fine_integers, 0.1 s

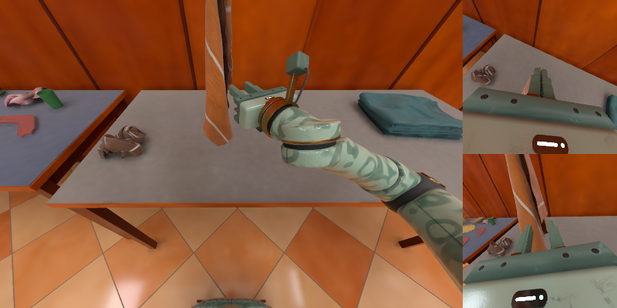R 571 -22 1049, 90 44 -4, 44 -90 -1, 30. L 627 24 1299, 80 22 -56, 26 -97 0, 2. Base. Head 0 48. Camera 217 0 1215, 67 0 -74, 0 -100 0
57135,-2240,104928,-20141,-4575,-19268,2970,62690,2405,129860,-26492,-3524,-14051,205,0,0,0,-6,8352

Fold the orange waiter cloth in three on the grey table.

59067,-1096,104832,-20134,-4598,-19266,2970,62663,2354,129884,-26483,-3530,-14059,0,-2,0,2,-8,8350
